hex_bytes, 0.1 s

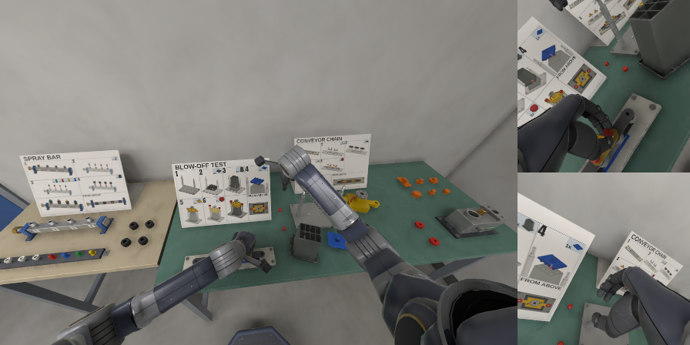R 105 498 475, 0 100 0, 22 0 97, 26, tips 15 26 124, 24 67 126, 6 67 125, -10 41 66, -22 39 59. L -40 670 281, -1 100 0, -29 0 -96, 8, tips 15 -34 124, 24 -58 125, 6 -56 125, -10 -43 56, -22 -42 51. Base. Camera 735, 0 68 74, 100 0 0

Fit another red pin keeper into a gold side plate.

800800800800800800BA98008008008008008008008008008008008008008008007FB804816800800800FFF800800800800800800800800800800800800800800800800800800
